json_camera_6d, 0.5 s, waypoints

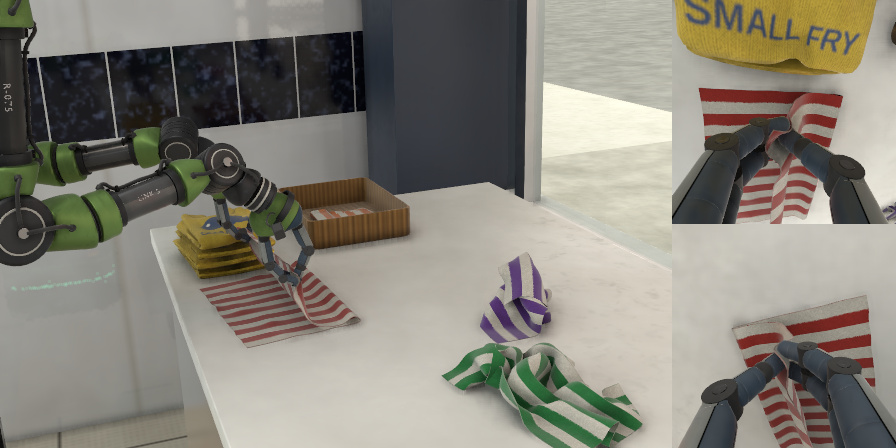R -75 89 1497, 25 90 36, -94 31 -12, 0, tips 0 -5 146, 12 3 146, -12 5 147. L -184 18 1735, 24 90 36, 88 -36 31, 0, tips 0 3 145, 12 -4 146, -12 -4 148. Base. Camera 644, -5 -95 -30
{"right": {"position": [-0.075, 0.089, 1.497], "rotation": [0.220, 0.314, -0.924, -0.944, 0.308, -0.120], "gripper": 0.000, "thumb": [0.000, -0.005, 0.146], "index": [0.012, 0.003, 0.146], "middle": [-0.012, 0.005, 0.147]}, "left": {"position": [-0.184, 0.018, 1.735], "rotation": [-0.410, -0.246, 0.878, 0.880, -0.361, 0.310], "gripper": 0.000, "thumb": [0.000, 0.003, 0.145], "index": [0.012, -0.004, 0.146], "middle": [-0.012, -0.004, 0.148]}, "base": [0.000, 0.000, 0.000]}

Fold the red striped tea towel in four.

{"right": {"position": [-0.118, 0.136, 1.492], "rotation": [0.211, 0.316, -0.925, -0.946, 0.304, -0.112], "gripper": 0.000, "thumb": [0.000, 0.020, 0.130], "index": [0.012, -0.016, 0.136], "middle": [-0.012, -0.015, 0.136]}, "left": {"position": [-0.228, 0.066, 1.731], "rotation": [-0.402, -0.247, 0.882, 0.884, -0.356, 0.303], "gripper": 0.000, "thumb": [0.000, -0.022, 0.130], "index": [0.012, 0.014, 0.137], "middle": [-0.012, 0.018, 0.136]}, "base": [0.000, 0.000, 0.000]}
